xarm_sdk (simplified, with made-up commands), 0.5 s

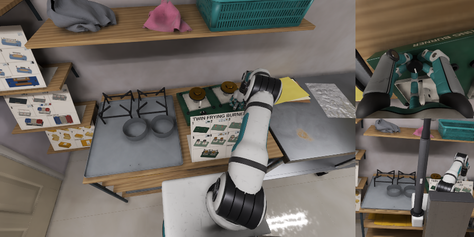R 664 -341 76, 0 0 -100, 87 50 0, 29, tips 0 -22 146, 22 -7 145, 13 18 145, -14 18 146, -23 -7 145. Base. Camera 17 174 896, 59 -8 -81, -14 -99 0
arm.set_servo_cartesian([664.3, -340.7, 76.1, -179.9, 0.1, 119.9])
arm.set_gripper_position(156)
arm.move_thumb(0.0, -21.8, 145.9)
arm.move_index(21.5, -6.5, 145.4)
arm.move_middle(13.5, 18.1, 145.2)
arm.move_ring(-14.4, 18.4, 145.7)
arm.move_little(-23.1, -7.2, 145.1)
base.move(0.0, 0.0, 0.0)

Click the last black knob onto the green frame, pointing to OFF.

arm.set_servo_cartesian([664.8, -339.5, 77.7, -180.1, -0.1, 119.9])
arm.set_gripper_position(177)
arm.move_thumb(0.0, -24.3, 145.7)
arm.move_index(23.6, -7.5, 145.2)
arm.move_middle(14.4, 20.0, 145.2)
arm.move_ring(-15.9, 19.9, 145.7)
arm.move_little(-24.3, -7.3, 145.3)
base.move(-0.1, 0.0, 0.0)
